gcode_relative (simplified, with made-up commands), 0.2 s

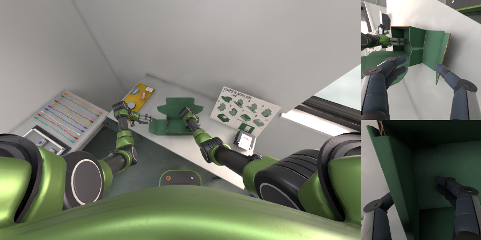R 532 -100 18, 1 3 -100, -1 100 3, 60, tips 0 -39 145, 12 37 146, -12 40 147. L 531 248 125, 0 -79 -61, 0 61 -79, 60, tips 0 38 146, 12 -38 147, -12 -38 147. Base. Head 0 62. Camera 95 0 964, 47 0 -88, 0 -100 0

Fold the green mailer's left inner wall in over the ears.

T1 G91 G1 X0.1 Y0.4 Z0.0 A0.0 B0.0 C0.0 S68.3
T1 M100 (middle) 0.0 -1.6 0.1
T2 G91 G1 X-0.3 Y16.4 Z-25.9 A0.0 B0.0 C0.0 S59.7
